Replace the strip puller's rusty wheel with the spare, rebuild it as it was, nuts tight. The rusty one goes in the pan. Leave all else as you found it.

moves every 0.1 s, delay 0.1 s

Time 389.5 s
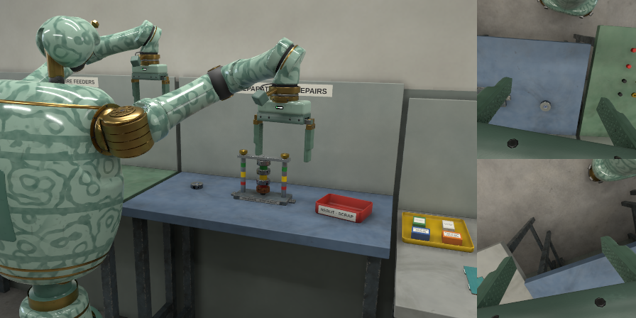C514 R525553483500600500413500550110e488515543 L429538592499600500413499550110e361499610

hold
B501497500
B505489500
R501500499 L501500499 B510479500
B514469500
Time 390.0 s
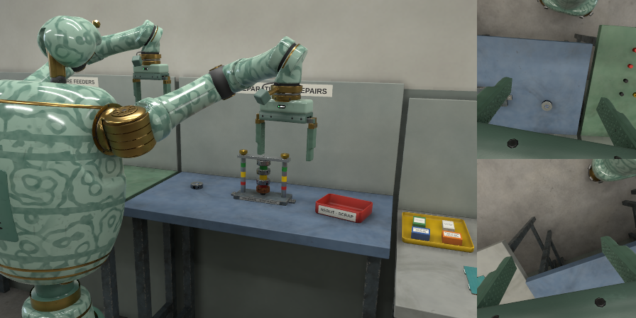C514 R528552483501600500413501550110e490515543 L432538592500600500413500550110e364499610

B517461500
R501501499 B521455500
B523451500
B524448500
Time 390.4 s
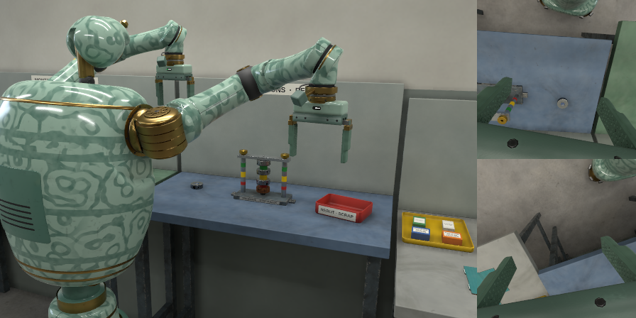C514 R548552481501600500413501550110e508515541 L452538590499600500413499550110e382499608

B524447500
B523449500
B520454500
B517461500
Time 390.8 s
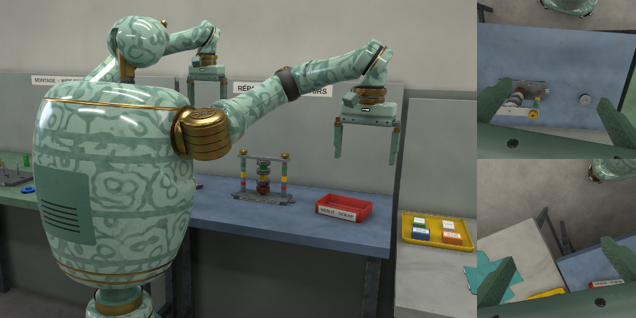C514 R574553479500600500413500550110e533515538 L478538587499600500413499550110e407499606

B514469500
B510478500
B506488500
hold
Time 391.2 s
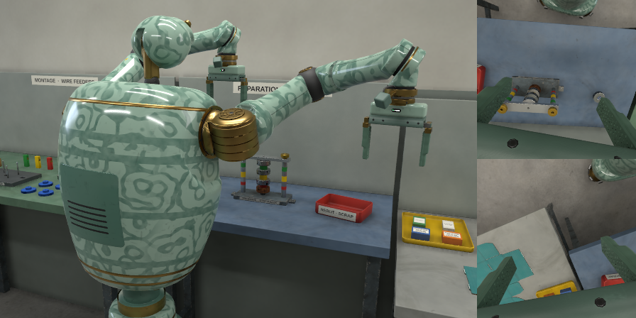C514 R588553477500600500413500550110e549515537 L492538586499600500413499550110e422499604

hold
hold
hold
hold
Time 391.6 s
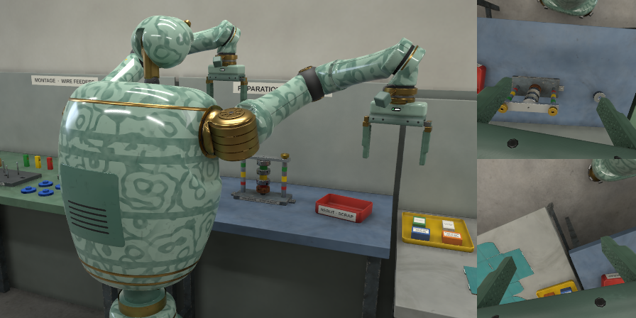C514 R587553477501600500413500550110e550515537 L491538586499600500413499550110e423499604

hold
hold
hold
R500501500 L500501500
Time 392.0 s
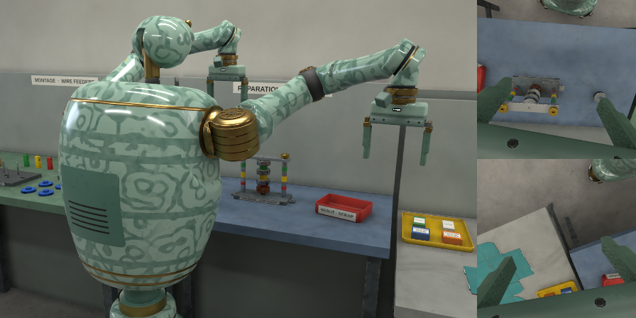C514 R587553477500600500413500550110e550515537 L491538586499600500413499550110e423499604

Re500500500 Le500499501
Re499499500 Le500496502
Re499498500 Le499495502
Re499499500 Le499495502
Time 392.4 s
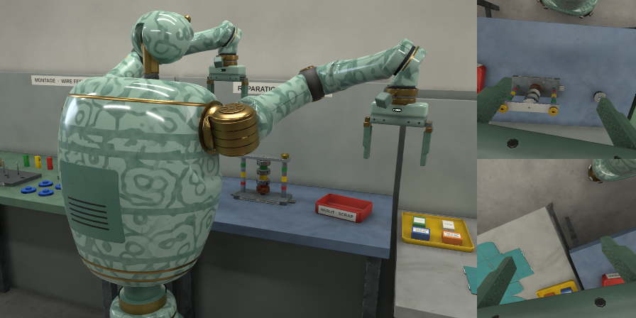C514 R587553478500600500413500550110e550515537 L491538586499600500413499550110e423499604

Re499499500 Le499495502
R500500500e498497500 Le500493501
Re498498500 L500500500e499495501
R499499499e499498499 Le499495501
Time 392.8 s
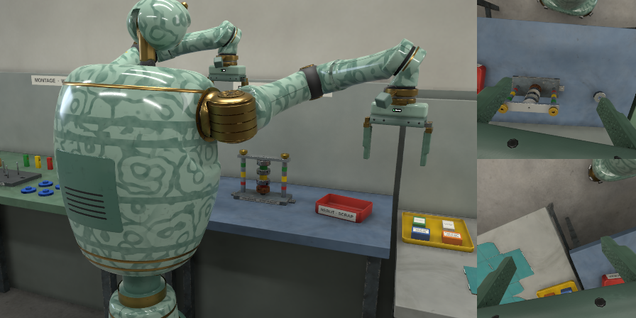C514 R587553477500600500413500550110e549514537 L491538586499600500413499550110e423496605

Re499498499 L499499500e499496501
R500498500 L499498500
hold
hold
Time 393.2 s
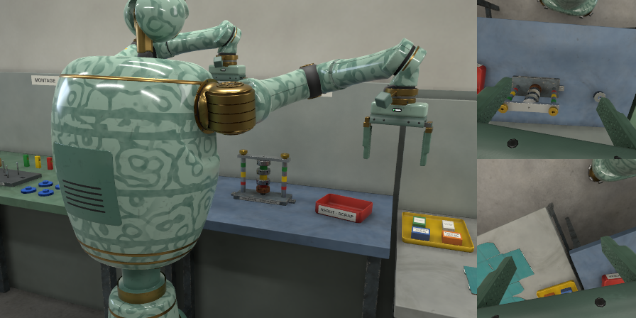C514 R587553477500600500413500550110e549513536 L491538586499600500413499550110e423494605

L500499499
L500499499
hold
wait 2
R501497499499500499500
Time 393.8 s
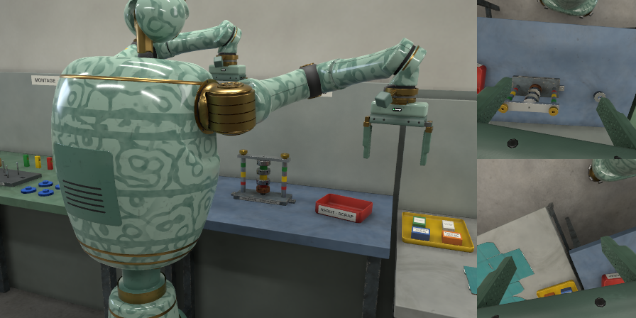C514 R587553477500600500413500550110e549513536 L491538586499600500413499550110e423494605

R503494498498500498500
R505492498497500497500
R507489498497500496500
R509486498496500495500e500506501
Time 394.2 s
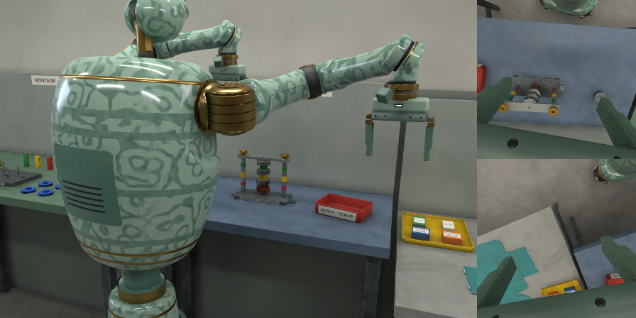C514 R589550477504600497413505550110e548513537 L491538586499600500413499550110e423494605

R511483498495500494500e500510502
R512481498494500493500
R512478499493499492500
R513475501492498491500e499509502
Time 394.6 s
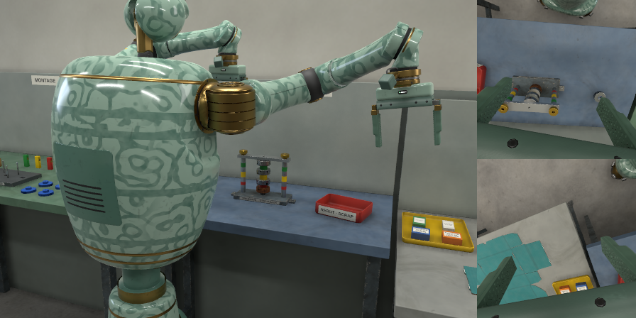C514 R594542476513598488414517549110e549516537 L491538586499600500413499550110e423494605

R513472504491498490500e499512502
R514470506490498490500e499513502
R514467510489497490500e498511502
R513466513489497489500e498512502
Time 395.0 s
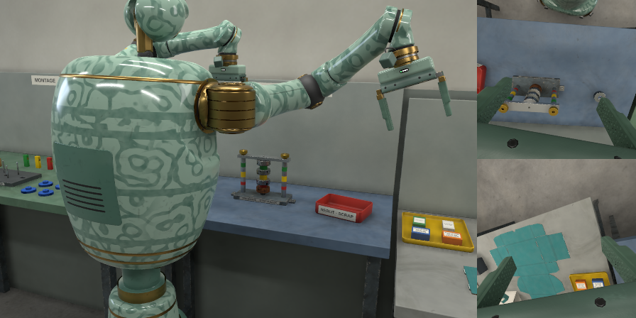C514 R600529478528593475417537542110e548520538 L491538586499600500413499550110e423494605

R510466513488498489500e500516500
R505468509486502489500e504522496
R499473499483509490500e509529490
R491479485480518491500e514537481
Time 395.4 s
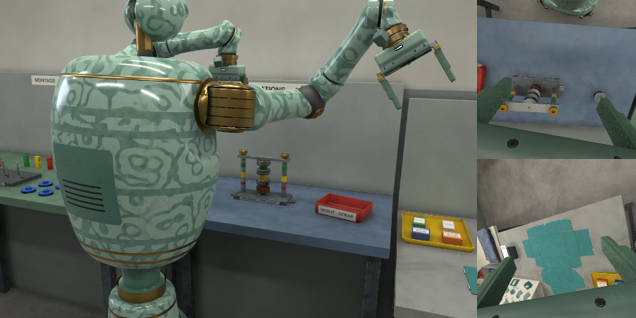C514 R604516483541582460423555533110e548527538 L491538586499600500413499550110e423494605

R484482476479525490500e518541472
R478483474478529487500e519541465
R475482479477529484500e517540460
R473479487475527481500e515537455
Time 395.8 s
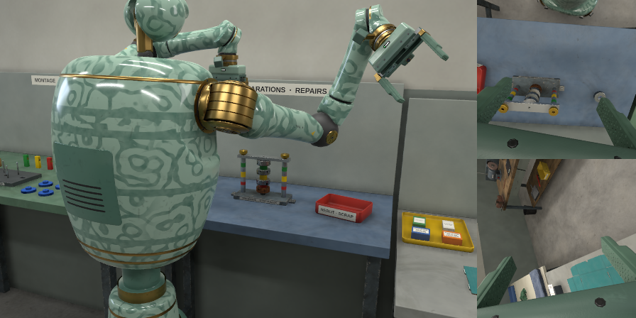C514 R596507474530552420451580534110e555544526 L491538586499600500413499550110e423494605

R471478496472524478500e513534450
R471480506469521475500e511530446
R472484516466517472500e508525443
R472489525464513470500e506518440
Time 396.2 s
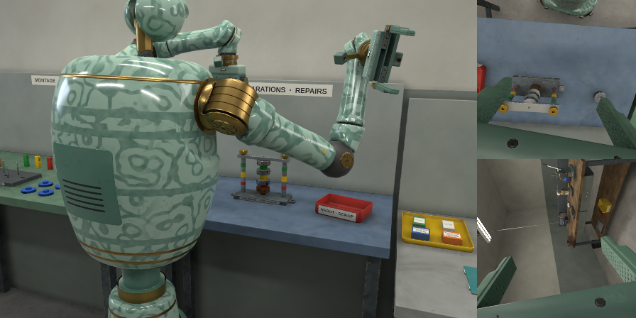C514 R585499474512512401486599510110e561559505 L491538586499600500413499550110e423494605

R472496533462507469500e504510440
R468504543456503468500e503503440
R454513562448509467500e502496448
R440522581448524468500e503491467
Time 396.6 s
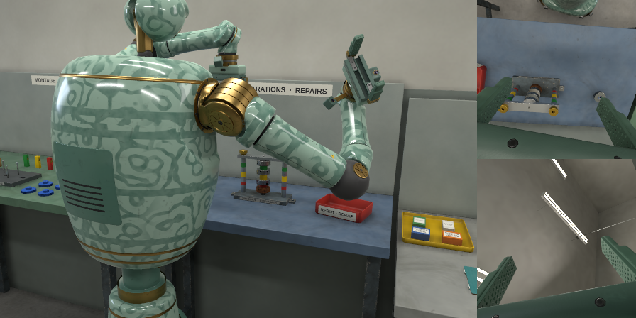C514 R573498489491452413530582452110e563565479 L491538586499600500413499550110e423494605

R445528588457537472500e504489486
R467525581469543477500e506488493
R493515570479545483500e506486493
R515505562485546487500e506485492
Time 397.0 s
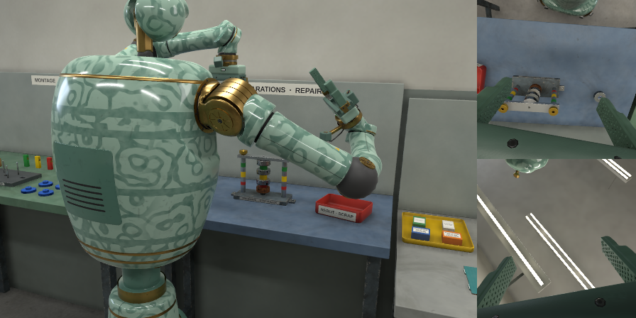C514 R552510528434427482507517402110e564561470 L491538586499600500413499550110e423494605

R528498556488545492500e506486492
R530495552491540497500
R525494549492534501500
R518495548493529504500e501496498
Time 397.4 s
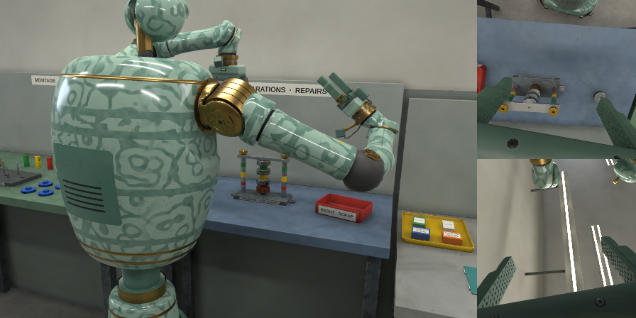C514 R562510552434435537450502414110e567556468 L491538586499600500413499550110e423494605

R511498546492525506500e501498500
R508502544490523507500e500500500
R508508543488522508500e499502500
R507514541486520507500e500501502
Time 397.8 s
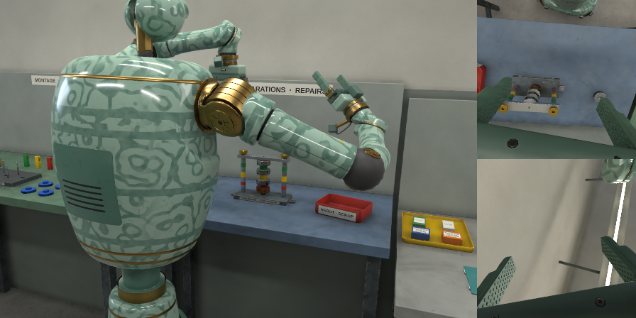C514 R567510570455436562425488434110e567555468 L491538586499600500413499550110e423494605

R505520538483518506500e500501502
R503527534480516505500e500501502
R500533530478514505500e500500502
R496538526477512503500e500500503
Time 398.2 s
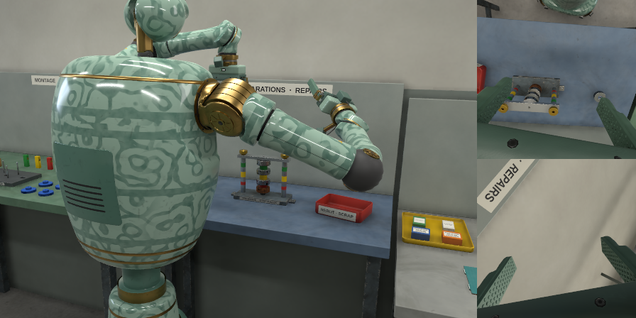C514 R569520587480452586413468462110e567556469 L491538586499600500413499550110e423494605

R494542522475510502500
R495544518474509501500
R500545514473508501500e504494507
R507543509472507501500e505490509
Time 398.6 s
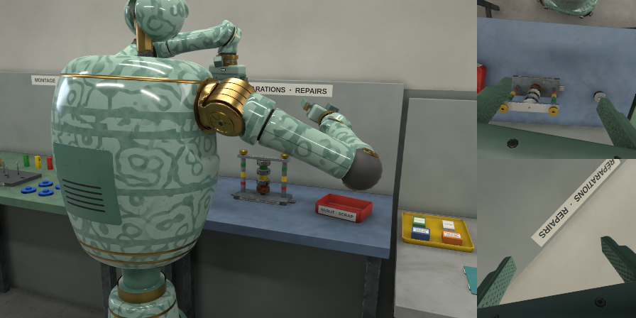C514 R567542598498492600411455494110e567556471 L491538586499600500413499550110e423494605

R513541505471506501500e507485511
R518537500471506501500e508482512
R519533493471506501500e508480512
R518529487471504500500e507480510
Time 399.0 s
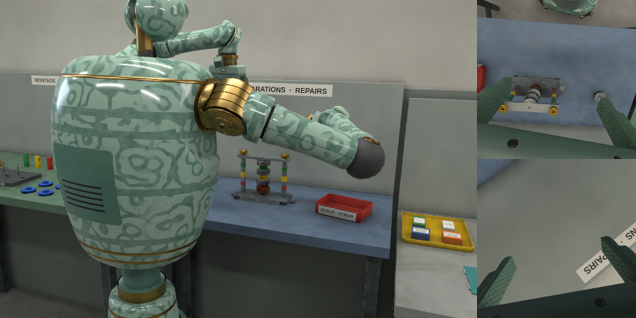C514 R573560600507534594412457522110e570551476 L491538586499600500413499550110e423494605

R515525482472503500500e506480510
R512520478474501500500e505480509
R510515474475500501500e505480507
R509511472476499501500e504482506
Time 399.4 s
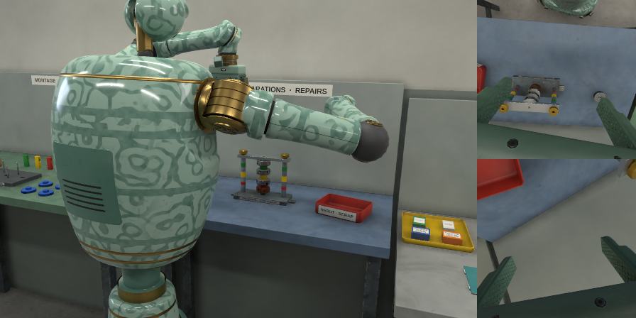C514 R579569593510565575413469539110e572542480 L491538586499600500413499550110e423494605

R508507471477498500500e503483506
R506502470479497500500e502484505
R506499470480496501500e502484503
R505497471482496501500e502484503
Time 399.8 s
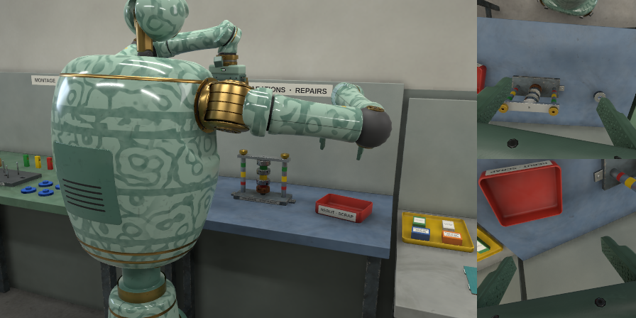C514 R583573580508587549412483545110e574534481 L491538586499600500413499550110e423494605

R505494472484496501500e501487501
R505492473485496501500e501486502
R504491475486495501500e501486503
R504491478488495501500e500490500
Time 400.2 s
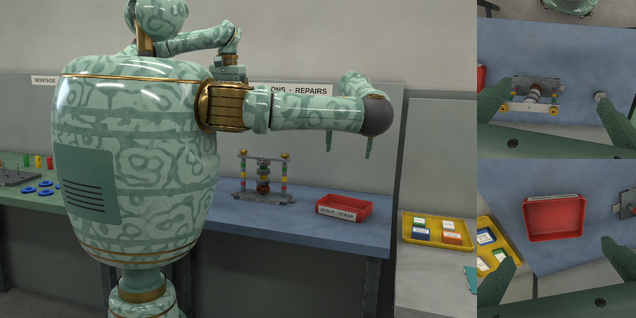C514 R586570566504597524409494541110e574528482 L491538586499600500413499550110e423494605

R503490480490496501500e500490500
R503490481491496501500e500491500
R503491483492496501500e500492500
R502492486493496501500e500492501
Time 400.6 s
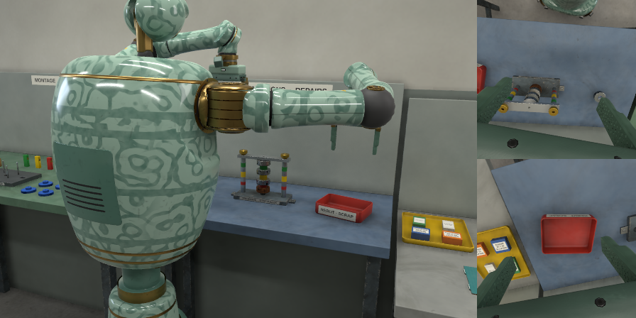C514 R587566558501600510406498535110e574523482 L491538586499600500413499550110e423494605

R502493488495497500500
R502494490496497500500
R501495492496498501500
R501496495
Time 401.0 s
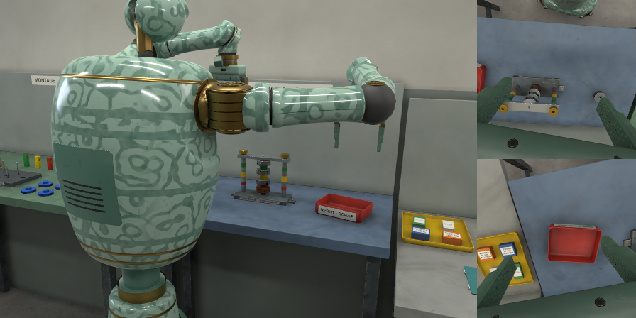C514 R589563553500600502405500531110e574521481 L491538586499600500413499550110e423494605

R501497497499499500500
hold
hold
L500500500500502500460
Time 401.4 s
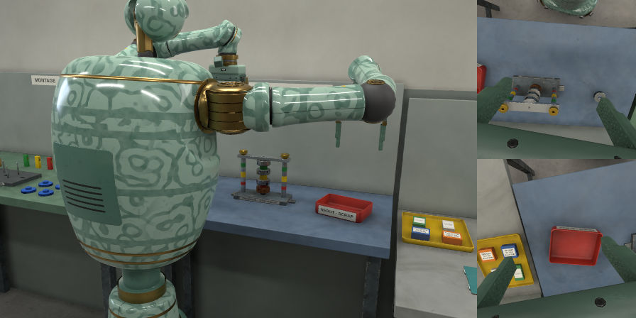C514 R589562552500600500404500530110e574520481 L491538586499600500413499550110e423494605

L501503503500510500460
R498500501500500500460 L502507507500521499460
R493501507499502500460 L504511512500535499475
R486503516499505500460 L505514516500545500500
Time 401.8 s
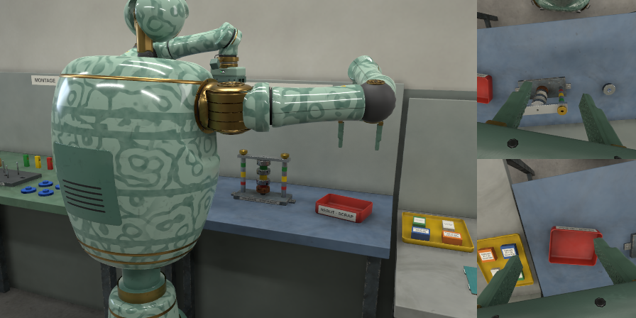C514 R589562552500600500404500530093e574520481 L492540588500600500423500564062e423497607

R479505527500508500476 L505516518501550500500e509539506
R473507534500510500500 L506517518501552500500e511539503
R469508538500511500500 L506517517501552500500e507528501
R467508539501511500500 L506516517501552500500e504518500
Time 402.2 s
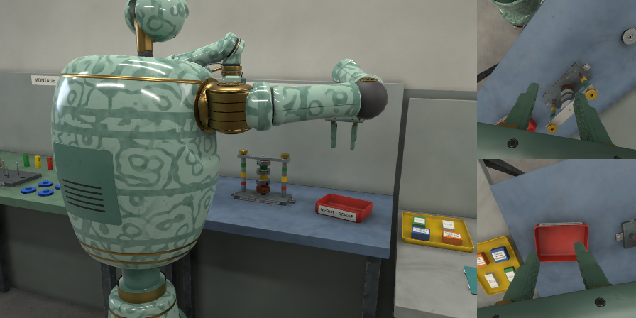C514 R580565563500600499408500540046e573520491 L495547595500600500487500599047e427513609

R467508539501511500500 L506516517501553500500e502515500
R467507539500512500500 L506516517501553499500e504518499
R467507539500512500500 L506517517501553499500e503518499
R467508540501511500500 L506516518501553500500e505515497
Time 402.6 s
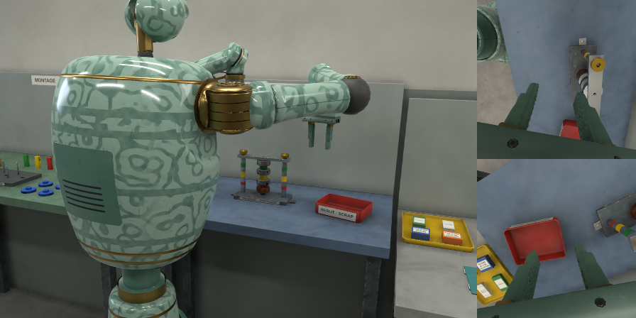C514 R564569582500600499418501558046e569519508 L498555604500600500570500572047e429521609

R467509540501511500500 L506516518501553500500e506516496
R468508539500511500500 L506516517501553499500e506517496
R469507537500511500500 L506517517501553499500e507518495
R472506534501510500500 L506516517501553499500e507516494
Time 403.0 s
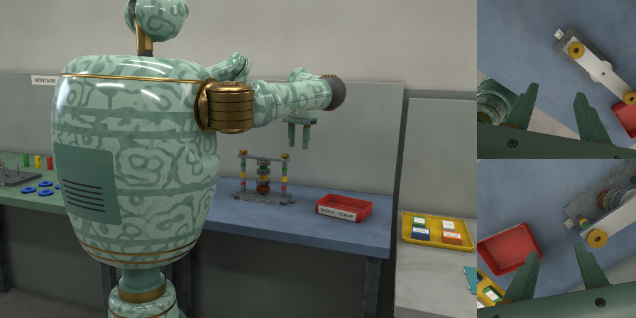C514 R551572598500600499428501570046e559519526 L500562611500600500600500509047e431528607

R479505526501508499500 L506516517501553499500e509515493
R486503517501505499500 L506516517501553500500e511516490
R493501508501502500500 L506515516502551500500e510511491
L507514515502547499500e509508492
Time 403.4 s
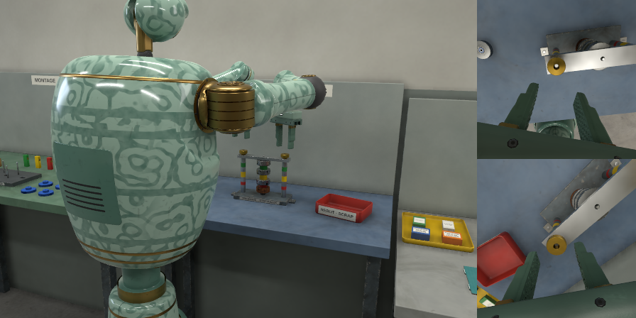C514 R541575610500600499437501578046e548520538 L503569619500600499575500434047e436535604

L505510511501536499500e508507493
L503506507501524499500
L501503504501513499500
hold
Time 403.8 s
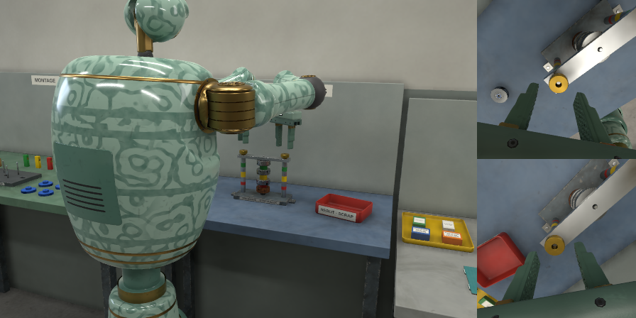C514 R541575610500600500438500578046e548520538 L505575624500600500527500404047e439538601

L500499500500500500500
hold
hold
hold
hold
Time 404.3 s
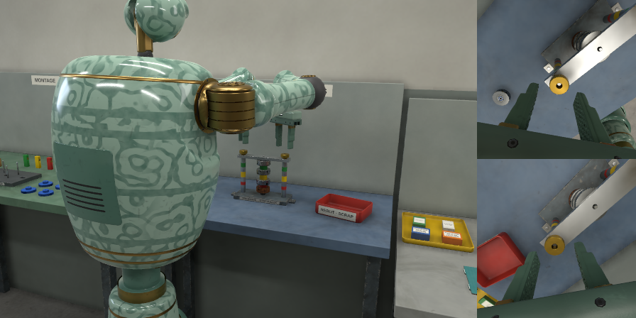C514 R541575610500600500437500578046e548520538 L505575624500600500525500403047e439538600

L499499499
hold
R499499499 L500499499
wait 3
R501508499 L500509498
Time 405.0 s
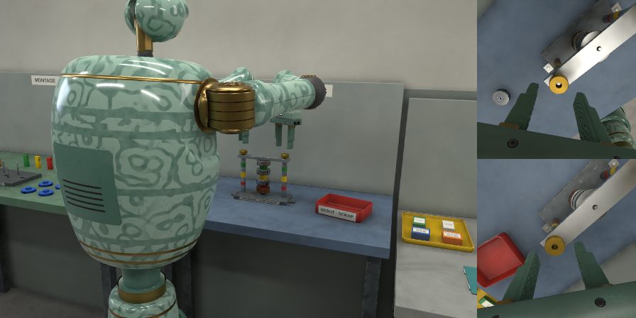C514 R541575610500600500437500578046e548520538 L505575624500600500525500403047e439538600

R502516498 L500518497500501500500
R501518498 L501522498
R500515499 L500521499
R500511499 L500514499
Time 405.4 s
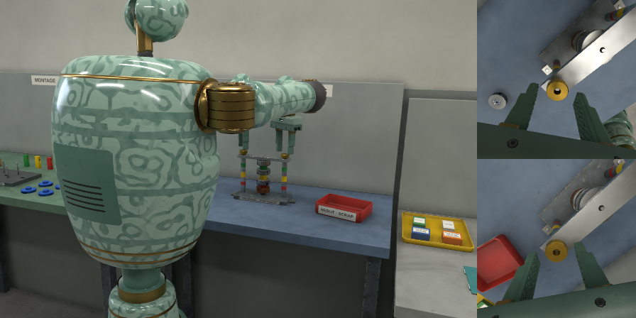C514 R541579610500600500438500578046e549523538 L505580623500600500525500403047e439542599

R500505499500497500460 L500506499500496500460
R500501500500477500460 L500501499500477500460
R500500500500456500460 L499500499500457500471
R500500499500448500500 L499500500500447500500
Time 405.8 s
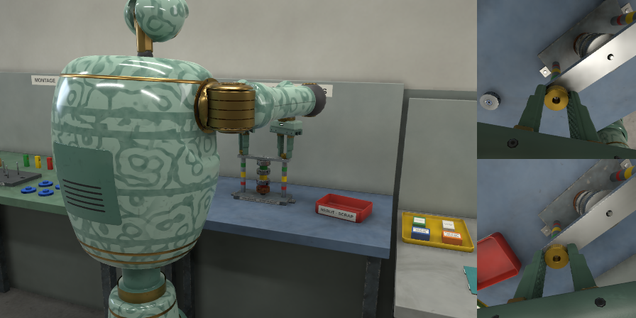C514 R541583610500600500426500568028e548526538 L505585623500600500539500408028e439544599

R500500499501445500500 L499500500500445500500
R499500499500445500500 L499500499499445500500
R499500500500445501500 L500500499499445500500
R499500500500446501500 L500500499499446499500
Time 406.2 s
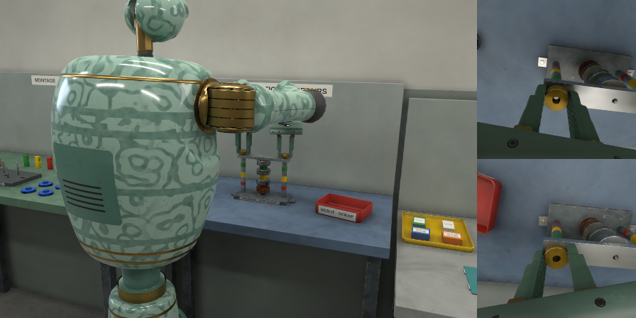C514 R542583610500600500400500503028e548530537 L505585623500600500590500456028e438543600

R499500500500445501500 L500500499499445499500
R499500499500445501500 L500500499499445499500
R499500499500446501500e499505500 L500500499499446499500
R498500499500446500500 L500500499499446499500
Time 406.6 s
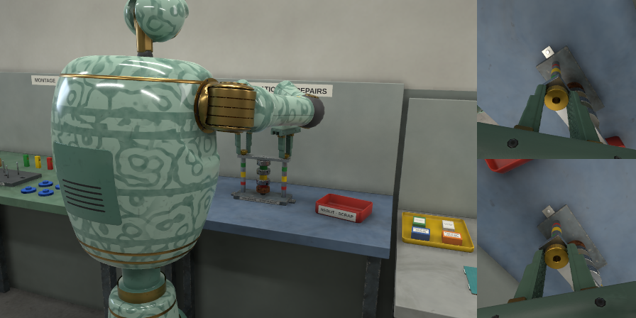C514 R542583610500600500439500421028e548534537 L505585623500600500588500547028e437541601

R498500499500445500500 L501500499499445499500
R498500499500445500500 L501500500500446500500
R498500499500445501500 L501500500499446500500
R498500499499445501500 L501500500499445499500
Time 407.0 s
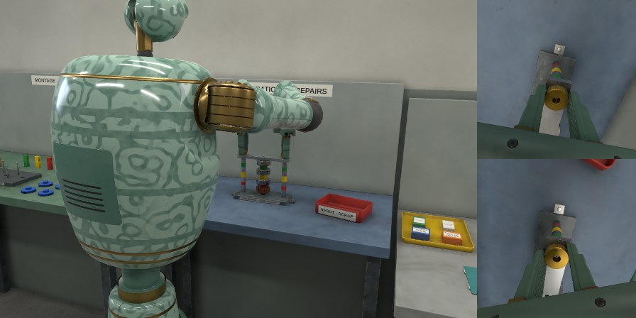C514 R542583610501600500517500401028e547536538 L505585623500600500525500597028e437539602

R498500498499445501500 L501500500500445499500
R498500498500446500500 L501500500500446499500
R499500498500445500500 L501499500499445499500
R499500498499445501500 L501499500499445499500
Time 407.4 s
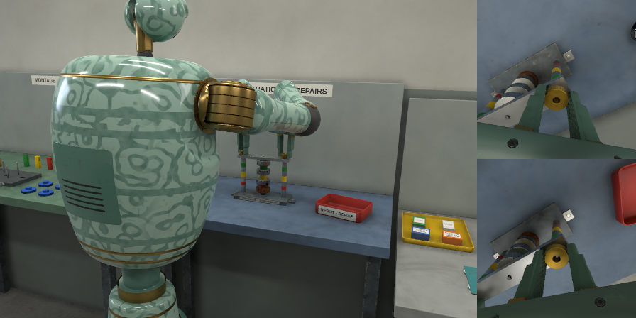C514 R542583610501600501584500446028e546540538 L505585623500600500445499584028e436537603

R499500498499446500500 L501499500499446499500
R499500498499446500500 L501499501499445499500
R499500498499449500500 L501500501500449499500
R500500498499468500500 L500500501500468499500
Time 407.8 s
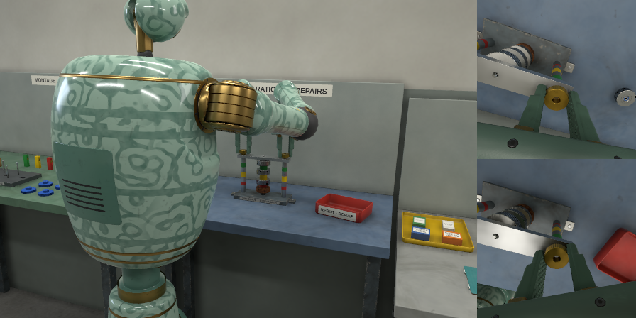C514 R541583610500600500599500516028e544542538 L505585623500600500403500526028e436535604

R500500498499489500500
hold
hold
R500500498499523500517 L500500500501523499517
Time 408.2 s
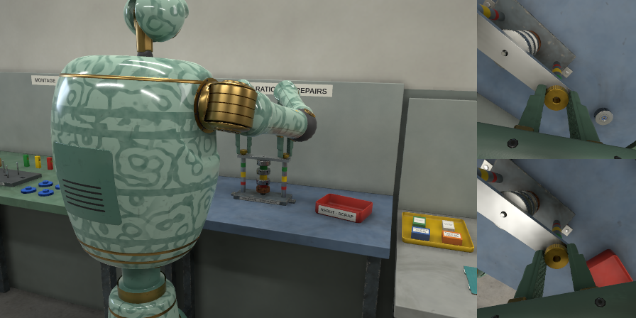C514 R541583610500600500585500552028e543543539 L505585623500600500401500487028e436534604

R500500498499546500500 L500500500501547499500
R499499499500554500500 L500499500501554500500
R499499499500555500500 L500499500501555500500
R500499499500555500500 L500499499501555500500
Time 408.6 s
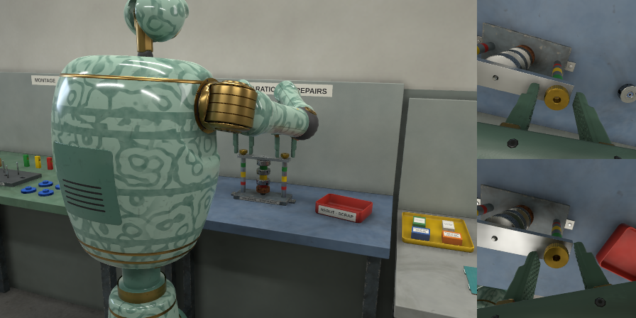C514 R541583610500600500600500500045e544542538 L505585623500600500409500541045e436536603

R500499500500554500500 L500499500501554500500
R499499500500554500500 L500500499500554500500
R500499500499554500500 L499500499501554500500
R500499499499554500500 L499499500501554500500
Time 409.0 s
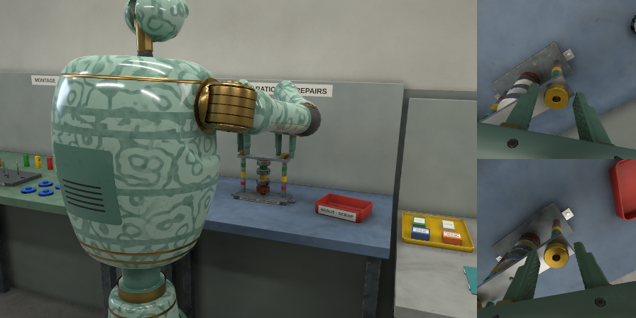C514 R541583610500600500567500426045e546539538 L505585623500600500470500595045e436538603

R499499500500555500500 L499499500501555500500
R500500500500555500500 L500500499501555500500
R500499499500555500500e504490499 L500500499501555500500
R500499499500554500500 L500500500501554500500
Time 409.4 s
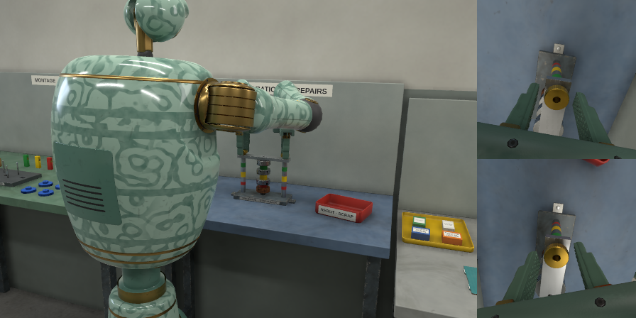C514 R541583610500600500490500401045e547536538 L505585623500600500550500586045e437540602

R499499499500554500500 L500500500501554500500
R499499500500554500500 L500499500501554500500
R499500500500555500500 L499499500501555500500
R500500499500555500500 L499499499501555500500
